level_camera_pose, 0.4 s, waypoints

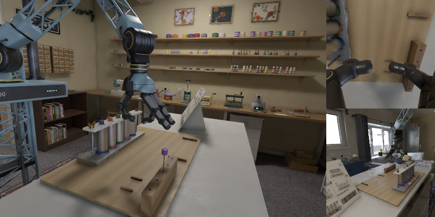R -81 184 618, 2 100 1, 94 -1 -35, 29, tips 0 -27 157, 30 119 162, 0 25 160, -30 122 159. Base. Camera 369, 1 21 98, 100 -5 0
R480546404502600501594499465029t500500500i500500500m500500500r500500500 B500500500

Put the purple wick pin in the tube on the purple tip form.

R503549373501600500594499465028i500506494r500503497
